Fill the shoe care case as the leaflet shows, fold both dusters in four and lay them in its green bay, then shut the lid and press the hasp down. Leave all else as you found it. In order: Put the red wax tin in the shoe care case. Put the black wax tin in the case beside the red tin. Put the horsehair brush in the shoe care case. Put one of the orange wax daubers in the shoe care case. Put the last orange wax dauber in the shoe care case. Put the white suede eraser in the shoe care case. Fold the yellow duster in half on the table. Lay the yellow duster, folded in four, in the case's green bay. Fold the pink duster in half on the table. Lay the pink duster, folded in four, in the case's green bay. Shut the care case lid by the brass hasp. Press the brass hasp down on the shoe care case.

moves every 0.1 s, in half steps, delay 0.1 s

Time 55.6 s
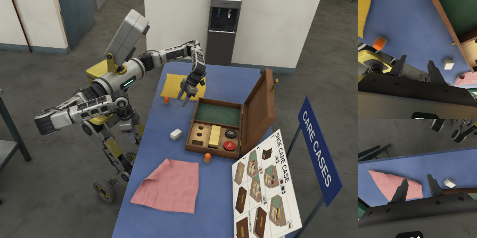C541 R455720465519598500500500600050e377681445 L505735552457589485532499405056e526693631

L421504597502552500500e479504548
L428502588502548500500
L447500567502536502500
L466502543502522502500
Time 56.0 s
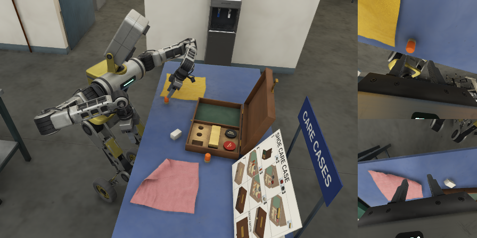C541 R455720465519598500500500600050e377681445 L489735572455589502496500400056e521695642

L483502521500510502500
L495500507500504502500
hold
hold
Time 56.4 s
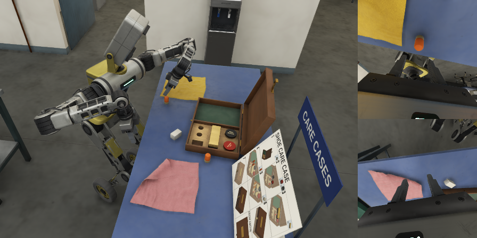C541 R455720465519598500500500600050e377681445 L486735576454589505488500401056e520695645

hold
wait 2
L500518502
L500536502
L501546504
